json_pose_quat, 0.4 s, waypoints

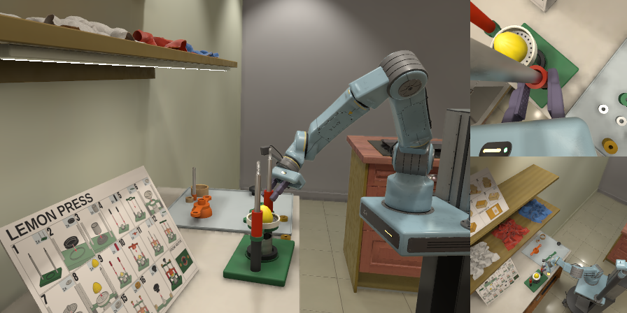R 577 175 161, 64 42 -64, 55 -84 0, 25. Base. Camera 733 1178 495, -6 -97 -22, -100 6 1
{"arm": {"position": [0.577, 0.175, 0.161], "rotation": [0.122, -0.869, -0.258, -0.405], "gripper": 0.025}, "base": [0.000, 0.000, 0.000]}

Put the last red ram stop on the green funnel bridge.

{"arm": {"position": [0.577, 0.175, 0.162], "gripper": 0.040}}
